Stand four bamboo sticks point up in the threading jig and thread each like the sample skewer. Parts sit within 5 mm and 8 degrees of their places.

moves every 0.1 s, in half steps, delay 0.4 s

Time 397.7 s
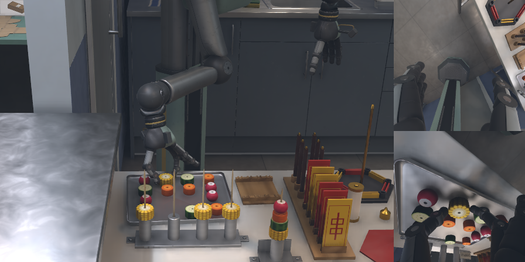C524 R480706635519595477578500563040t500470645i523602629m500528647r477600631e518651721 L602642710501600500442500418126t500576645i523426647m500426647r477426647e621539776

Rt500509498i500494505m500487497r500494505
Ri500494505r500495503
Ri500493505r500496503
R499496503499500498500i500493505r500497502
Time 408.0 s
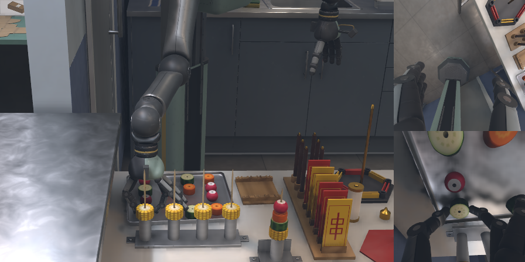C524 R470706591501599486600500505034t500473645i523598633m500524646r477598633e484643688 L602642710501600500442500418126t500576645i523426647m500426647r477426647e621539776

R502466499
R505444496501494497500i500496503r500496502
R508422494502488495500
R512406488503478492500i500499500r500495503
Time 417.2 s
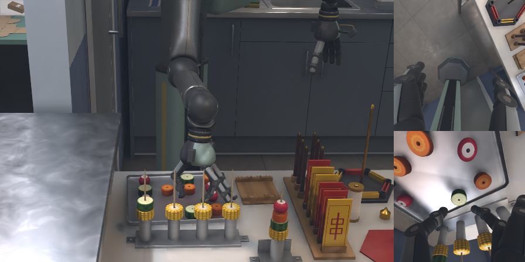C524 R500696592492598480593500464045t500468645i523603629m500530646r477603629e490646693 L602642710501600500442500418126t500576645i523426647m500426647r477426647e621539776

hold
R499498503
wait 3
R499508503
R499522503
R500530504e511500500
R500534504t500502500m500499500
R500528504t500505500m500495500
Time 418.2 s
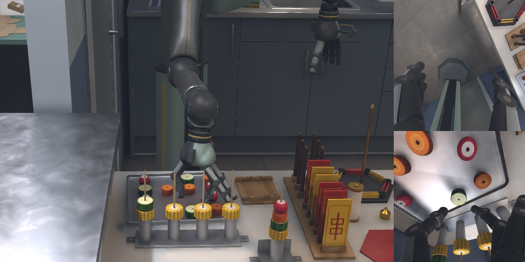C524 R500697592492598480593500464045t500468645i523603629m500530646r477603629e490646693 L602642710501600500442500418126t500576645i523426647m500426647r477426647e621539776

R499520503
R499512503t500505500m500495500
Rt500505500m500495500
Rt500501500m500497500r500499501
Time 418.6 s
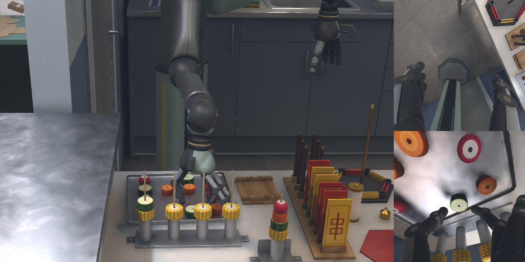C524 R500704592492598480593501464044t500469645i523603629m500530646r477603629e492647694 L602642710501600500442500418126t500576645i523426647m500426647r477426647e621539776

Rt500504499i500498502m500492498r500496503
Rt500507498i500494505m500487496r500494505
Rt500508497i500492506r500494505
Rt500510497i500493505m500487496r500494505
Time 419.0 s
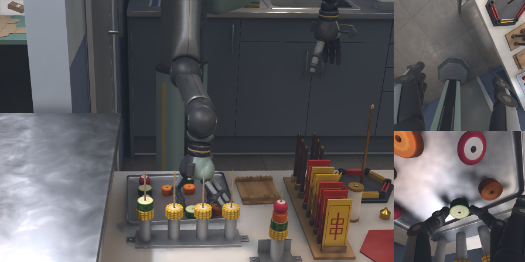C524 R500706592492598480593500464036t500473645i523603629m500526647r477603629e492647694 L602642710501600500442500418126t500576645i523426647m500426647r477426647e621539776

Ri500494505r500494505
R500494500497500499500i500493504r500493505
R500484500t500508498i500493504r500493504
R501472502500498500500i500493504r500493504
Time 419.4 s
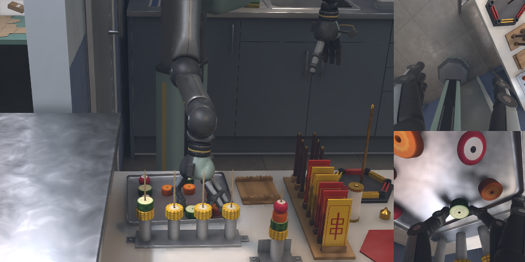C524 R500706592492598480593501464033t500474644i523595635m500524646r477596634e492647694 L602642710501600500442500418126t500576645i523426647m500426647r477426647e621539776

R504450498500496500500i500493504r500493504
R507428492500494500500i500493504r500493504
R516406486500494500500i500493504r500493504
R520394482500492500500
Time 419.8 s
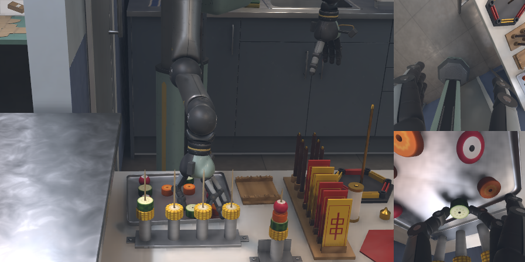C524 R500703592492597479594500465033t500474644i523587641m500524646r477587640e492647694 L602642710501600500442500418126t500576645i523426647m500426647r477426647e621539776

R522386477500490500500
R526384475500490500500
R529384472500490500500
R530392469502490499500
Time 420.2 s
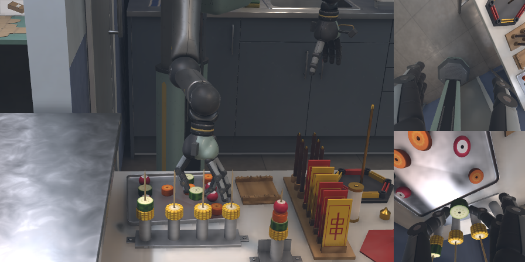C524 R503685588493597478595500469033t500474644i523580645m500524646r477580644e492644689 L602642710501600500442500418126t500576645i523426647m500426647r477426647e621539776

R536406462500492500500
R543426454500492500500
R548452450500492500500
R548470450500492500500
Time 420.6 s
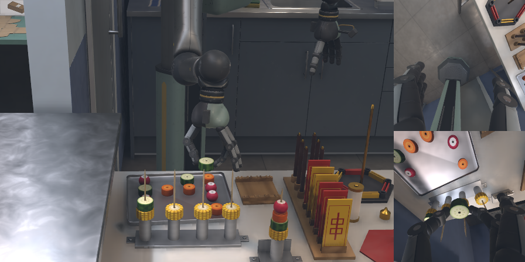C524 R509661582495597478597500477033t500474644i523579645m500524646r477579645e495636678 L602642710501600500442500418126t500576645i523426647m500426647r477426647e621539776

R539488460499494498500
R526496475499496498500
R512498488
R505496498
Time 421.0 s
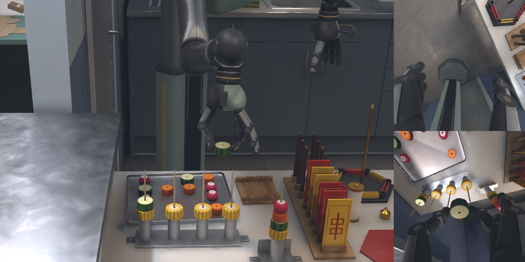C524 R519650570496598479598501482033t500474644i523579645m500524646r477579645e502623666 L602642710501600500442500418126t500576645i523426647m500426647r477426647e621539776

hold
hold
hold
hold
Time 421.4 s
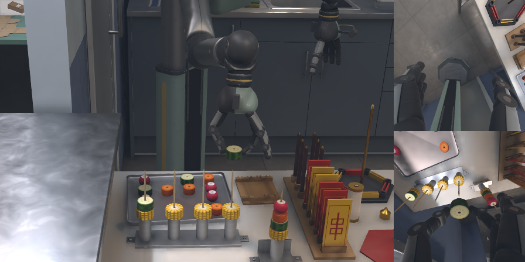C524 R523650566497598479599500484033t500474644i523579645m500524646r477579645e504619663 L602642710501600500442500418126t500576645i523426647m500426647r477426647e621539776

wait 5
R497508503
R495520504
R495526504
R497526503
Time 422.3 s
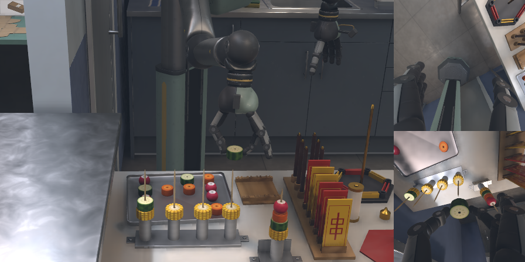C524 R523650566497598478599500484033t500474644i523579645m500524646r477579645e504619663 L602642710501600500442500418126t500576645i523426647m500426647r477426647e621539776

R500524504
R500522504
R500522504498500501500
R500528504496500502500
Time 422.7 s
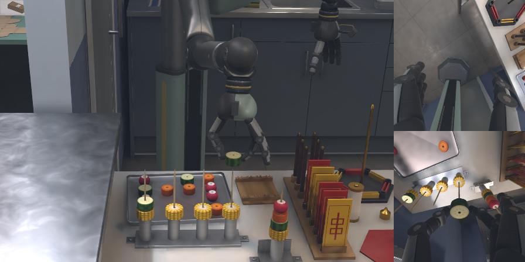C524 R523656566497598478599500484033t500474644i523579645m500524646r477579645e504621664 L602642710501600500442500418126t500576645i523426647m500426647r477426647e621539776

R501540506490498502500
R501552506482498504500
R501558506477500504500
R501560508479500503500
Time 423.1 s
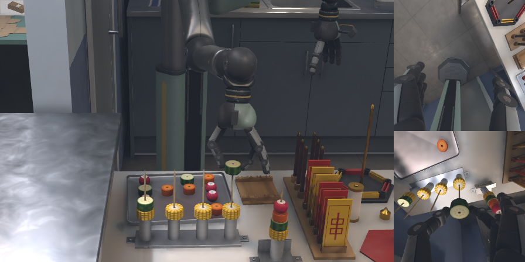C524 R523663566496597476599500484033t500474644i523579645m500524646r477579645e503623666 L602642710501600500442500418126t500576645i523426647m500426647r477426647e621539776

R501560506483500501500
R500556504489500500500
R500540504494500501500
R501520502
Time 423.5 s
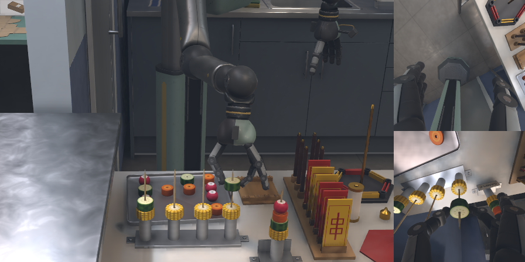C524 R523676567493592463599501485033t500474644i523579645m500524646r477579645e499632674 L602642710501600500442500418126t500576645i523426647m500426647r477426647e621539776

hold
hold
hold
hold
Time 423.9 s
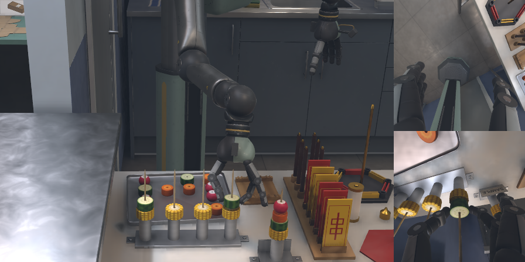C524 R523684567493591459599500484033t500474644i523579645m500524646r477579645e498635677 L602642710501600500442500418126t500576645i523426647m500426647r477426647e621539776

Rt500504499m500493498
Rt500499500m500499500
Rm500501500
hold
R498498505t500499500m500501500
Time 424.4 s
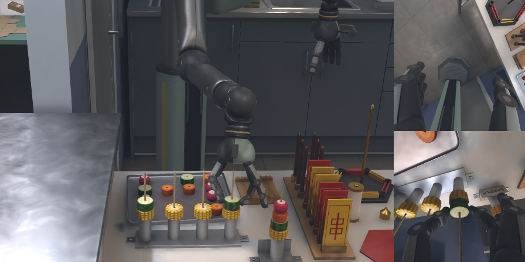C524 R523684567493591459599500484033t500474644i523579645m500524646r477579645e498635677 L602642710501600500442500418126t500576645i523426647m500426647r477426647e621539776

R500496511503500501500m500501500
R502492523503496501500t500496500m500503500
R498488536503492501500
R489488553504486500500i500507496r500507496
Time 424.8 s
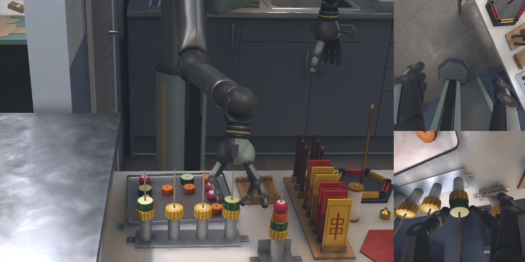C524 R523684567493591459599500484037t500472645i523579645m500527646r477579645e498635677 L602642710501600500442500418126t500576645i523426647m500426647r477426647e621539776

R474490569504482500500i500514492r500514492
R450500575505478502500i500514492m500501500r500514492
R427510572505476502500i500513491r500513491
R411518571507476501500t500499500i500511492r500509493
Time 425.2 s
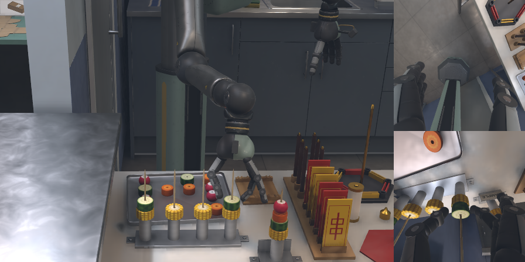C524 R522682576496592461600501492043t500469645i523582644m500529646r477582643e496639682 L602642710500600500442500418126t500576645i523426647m500426647r477426647e621539776

R404524569507474501500i500509493r500507494
R403524568504474500500r500505495
R403524568504476500500i500502498r500504497
R402524570505476502500i500501499
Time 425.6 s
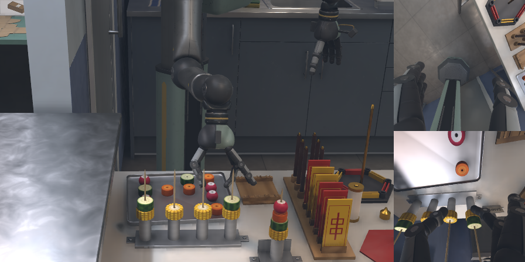C524 R508685590501593464600502508044t500468645i523597634m500530646r477597634e493649698 L602642710501600500442500418126t500576645i523426647m500426647r477426647e621539776

R401524568504476500500i500501499
R408522563504476500500e532498508
R414520558503478501500
R434516547503484501500
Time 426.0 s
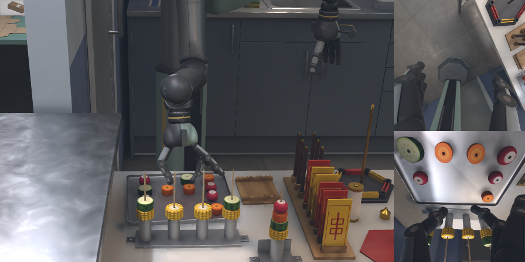C524 R487690605508595469596501528044t500468645i523601631m500530646r477603629e500652709 L602642710501600500442500418126t500576645i523426647m500426647r477426647e621539776

R455510531502490499500
R474502516
R488500508501498502500
hold
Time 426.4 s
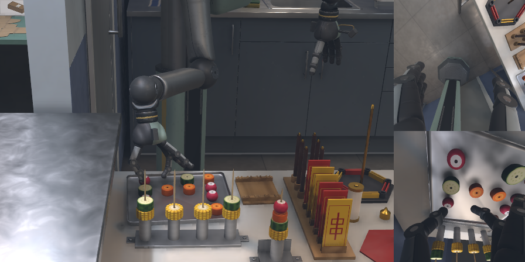C524 R470695617514595472590500543044t500468645i523601631m500530646r477603629e507651709 L602642710501600500442500418126t500576645i523426647m500426647r477426647e621539776

hold
hold
hold
Ri500502498
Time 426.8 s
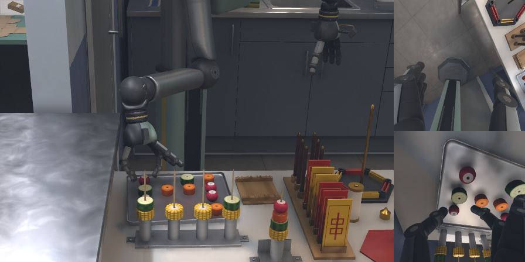C524 R466696619514595473589500546044t500468645i523601631m500530646r477603629e507651708 L602642710501600500442500418126t500576645i523426647m500426647r477426647e621539776

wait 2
R500508504i500503497
R500522504499500498500
R502532504
R501534502t500501500i500502498m500499500
R501530502t500504500m500495500
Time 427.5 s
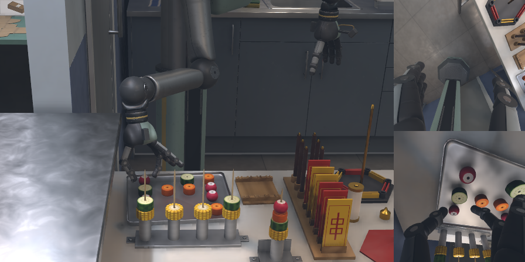C524 R466698619514595473589500545044t500468645i523601631m500530646r477603629e506651708 L602642710501600500442500418126t500576645i523426647m500426647r477426647e621539776

R499520503
R499510503t500505500m500495500
Rt500504500m500495500
R501500502t500501500m500498500
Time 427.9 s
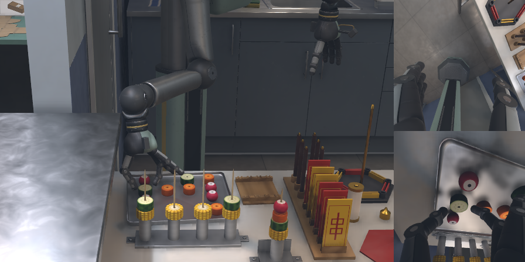C524 R467705619515595473589499545040t500470645i523600632m500527646r477603629e504652710 L602642710501600500442500418126t500576645i523426647m500426647r477426647e621539776

Rt500503499i500501499m500493498r500498502
R499500503t500507498i500498502m500488496r500495505
Rt500508498i500495504m500487496r500494505
Rt500508498i500493505r500493505
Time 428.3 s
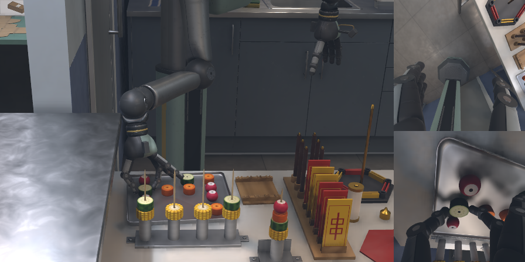C524 R467706619515595473589499545036t500472645i523600632m500525647r477603629e504652711 L602642710501600500442500418126t500576645i523426647m500426647r477426647e621539776

Ri500493505r500494505
Ri500493505m500488497r500493505
R499496503i500493504r500493504
R499490503r500494504
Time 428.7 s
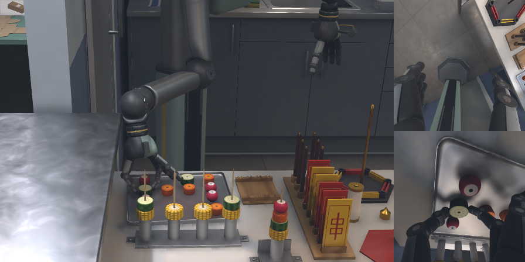C524 R467706619515595473589499545033t500473644i523595636m500524646r477596634e503652711 L602642710501600500442500418126t500576645i523426647m500426647r477426647e621539776

R499480503i500497502r500493504
R502460499500496500500t500508498i500495502r500493504
R506438495500494500500
R512424484500492500500
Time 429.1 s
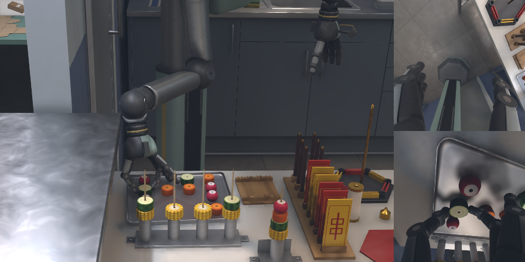C524 R466706619515595473589499545033t500473644i523586641m500524646r477588640e504652711 L602642710501600500442500418126t500576645i523426647m500426647r477426647e621539776

R524416470500490500500i500496502r500497501
R537418451500490500500
R549424434500488500500r500497501
R554432425500488500500
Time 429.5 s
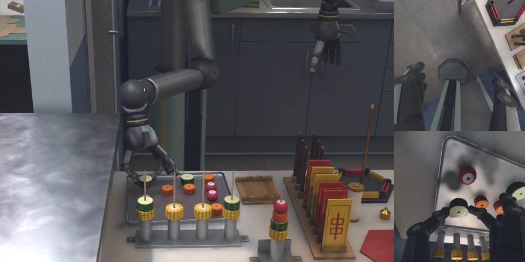C524 R469692616516595474587499550033t500473644i523581644m500524646r477582644e508650705 L602642710501600500442500418126t500576645i523426647m500426647r477426647e621539776

R561434420500488500500
R563436419500488500500
R564434417499488498500
R560436418499488498500
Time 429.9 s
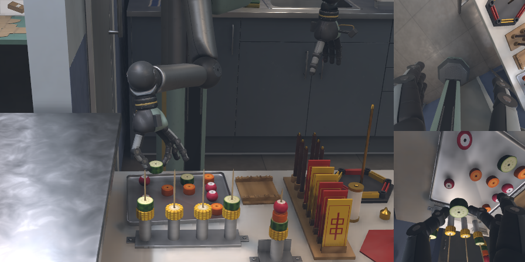C524 R478678603518595475583499556033t500473644i523578645m500524646r477579645e507645693 L602642710501600500442500418126t500576645i523426647m500426647r477426647e621539776

R562434418497488499500
R558438424497488499500
R553444432497488499500
R540456447497492499500
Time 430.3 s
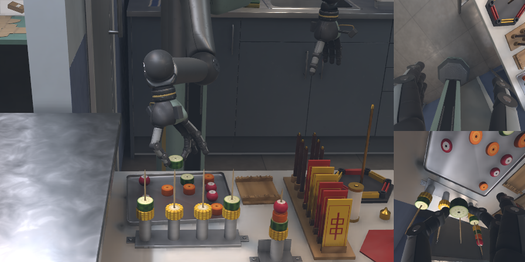C524 R492664585520595478577499564033t500473644i523578645m500524646r477579645e505635678 L602642710501600500442500418126t500576645i523426647m500426647r477426647e621539776

R529468463497494499500
R516480482
R508488494
R502494499
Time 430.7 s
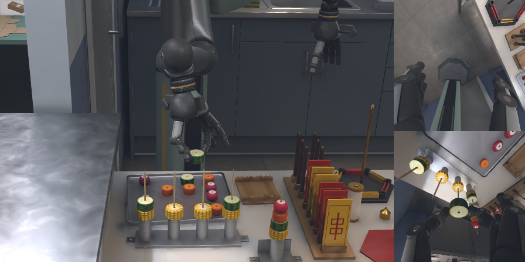C524 R504652568522595478572500570033t500473644i523578645m500524646r477579645e503623666 L602642710501600500442500418126t500576645i523426647m500426647r477426647e621539776

hold
hold
hold
hold
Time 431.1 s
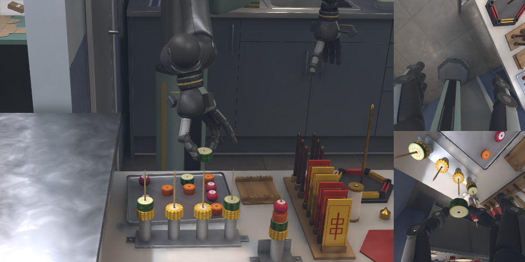C524 R506651566522595478571500571033t500473644i523578645m500524646r477579645e502620664 L602642710501600500442500418126t500576645i523426647m500426647r477426647e621539776

R500496504
R501496506
hold
hold
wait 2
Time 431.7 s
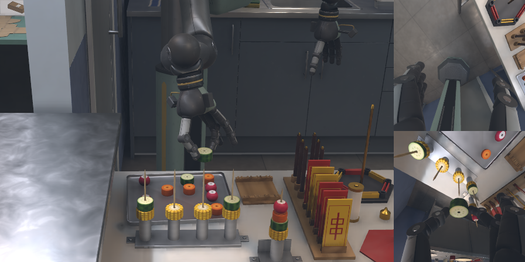C524 R506651566522595478571500571033t500473644i523578645m500524646r477579645e502620664 L602642710501600500442500418126t500576645i523426647m500426647r477426647e621539776

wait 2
R499506503
R499518503502500499500
R499524503
R499524503
R502520504
R502516504
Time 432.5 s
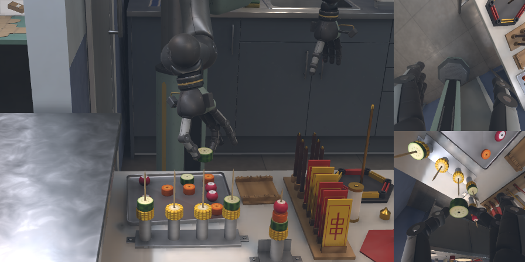C524 R506653566522595479571499571033t500473644i523578645m500524646r477579645e502620664 L602642710501600500442500418126t500576645i523426647m500426647r477426647e621539776

R500520504
R497526503
R500540504497498499500
R499552503496500495500
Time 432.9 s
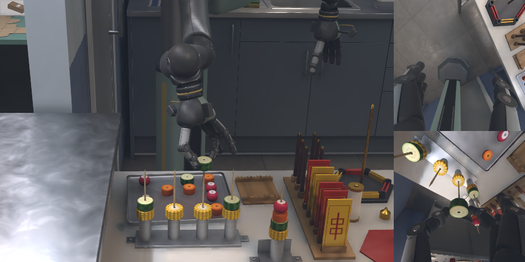C524 R506658566522595479571499571033t500473644i523578645m500524646r477579645e501622665 L602642710501600500442500418126t500576645i523426647m500426647r477426647e621539776

R500560504496500495500
R498558505494500496500
R498560505496500495500
R500556504
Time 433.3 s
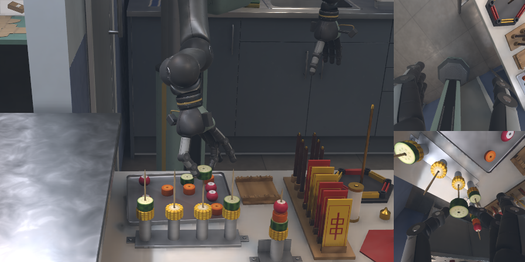C524 R506667566524595478570499571033t500473644i523578645m500523646r477579645e499624667 L602642710501600500442500418126t500576645i523426647m500426647r477426647e621539776

R499538503
R499518503498500501500
hold
hold
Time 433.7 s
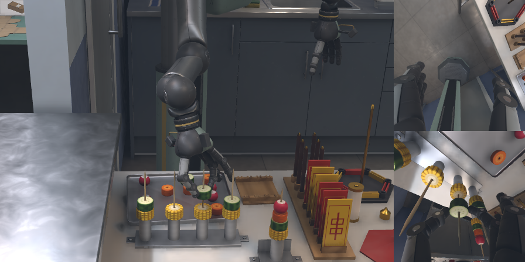C524 R506680566526593476570498571033t500473644i523578645m500523646r477578645e496628669 L602642710501600500442500418126t500576645i523426647m500426647r477426647e621539776

hold
Rt500504499m500493498
Rt500501500m500499500
Rt500499500m500501500
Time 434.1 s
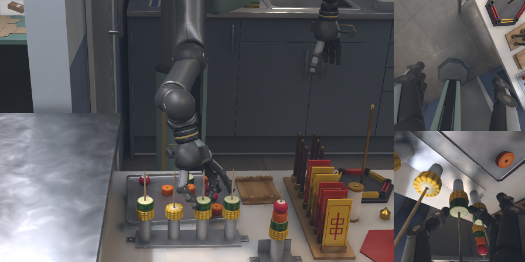C524 R506684566526593475571499571033t500473644i523578645m500523646r477578645e496628670 L602642710501600500442500418126t500576645i523426647m500426647r477426647e622539776

hold
R502496504t500499500m500500499
R502490504t500499500m500501500
R502474504t500496500m500503500
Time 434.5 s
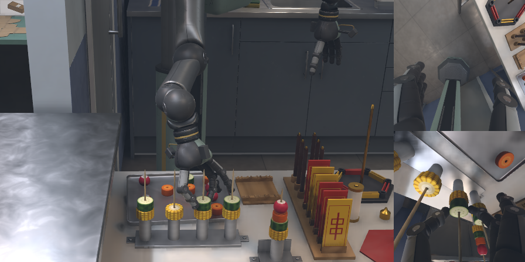C524 R506684566526593475570499571035t500472644i523578645m500525646r477578645e496628670 L602642710501600500442500418126t500576645i523426647m500426647r477426647e621539776

R500456504
R498438510t500498500i500512494m500504500r500511494
R497430519i500516491r500517491
R496442539i500515491r500516490
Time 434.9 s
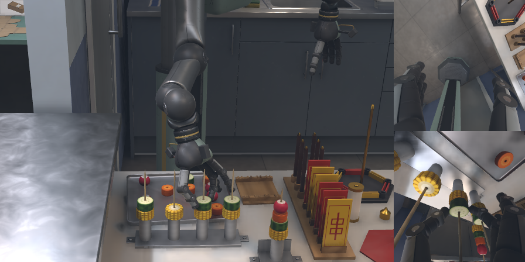C524 R506683566526593475570499571038t500471644i523578645m500526646r477578645e496628669 L602642710501600500442500418126t500576645i523426647m500426647r477426647e621539776

R492470565i500511492r500512491
R486500592t500499500i500510492r500504496
R484524610503500501500r500505496e549556579
R482536622503500503500i500505496e546554589
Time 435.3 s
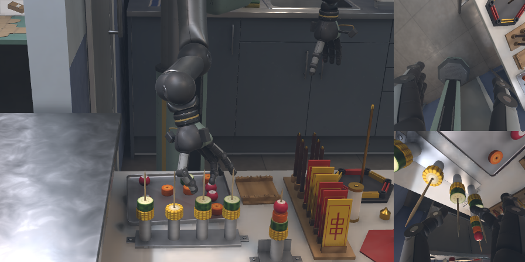C524 R505670568526593475570499571044t500468644i523590639m500530646r477592638e502629671 L602642710501600500442500418126t500576645i523426647m500426647r477426647e621539776

R483538624503500503500
R482540622i500501499r500504497
R481542620503500503500r500504496
R481542620r500504496
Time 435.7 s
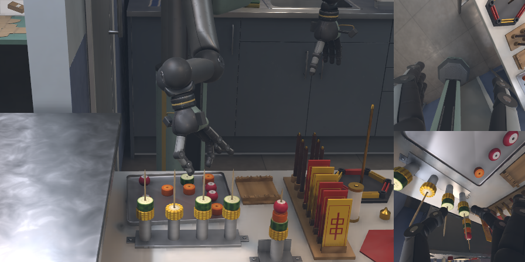C524 R502672592526594476571499571045t500468644i523601630m500530646r477596635e513640687 L602642710501600500442500418126t500576645i523426647m500426647r477426647e621539776

R482544617503500503500i500502498
R486548601
R488554580i500504497
R492550550503500501500
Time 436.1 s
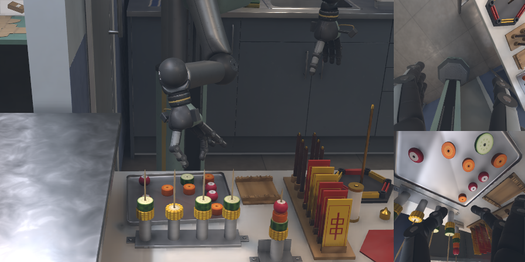C524 R499680615524594477571499571045t500468644i523600631m500530646r477600632e524646707 L602642710501600500442500418126t500576645i523426647m500426647r477426647e621539776

R495542528i500502498
R497524512501500502500
R498510505
hold
